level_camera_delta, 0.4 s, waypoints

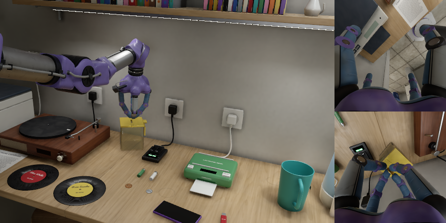R -123 483 1256, -6 99 11, -13 -11 98, 27, tips 0 -27 169, 10 -1 179, 0 20 164, -9 0 178. L -858 278 1135, 0 100 0, 94 0 -35, 195, tips 0 110 179, 110 0 179, 0 -110 179, -110 0 179. Camera 647, 2 35 94, 100 -4 0

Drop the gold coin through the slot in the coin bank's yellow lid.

R500501513501499499499t500500500i497501498m500500499r502501499 L500500500500500500500
